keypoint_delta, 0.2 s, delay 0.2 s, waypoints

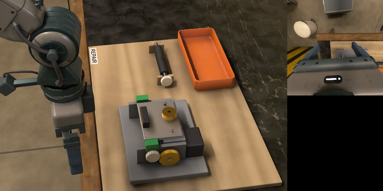R -128 620 562, 0 100 0, -22 0 97, 110. Base. Camera 784, 0 67 74, 100 0 0

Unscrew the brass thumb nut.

B511500500
